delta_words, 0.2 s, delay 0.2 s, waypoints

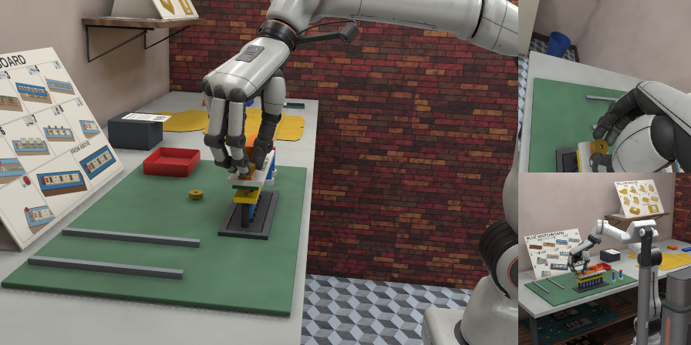R -8 236 801, 0 100 0, -69 0 -72, 20, tips 21 46 176, 34 85 177, 9 88 177, -14 60 79, -31 59 72. Base. Camera 368, 1 30 95, 100 -4 0

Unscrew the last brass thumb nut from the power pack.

R right 1 cw 28 open 5t501498500i500504500m500502500r500500500l501500501 B500500500
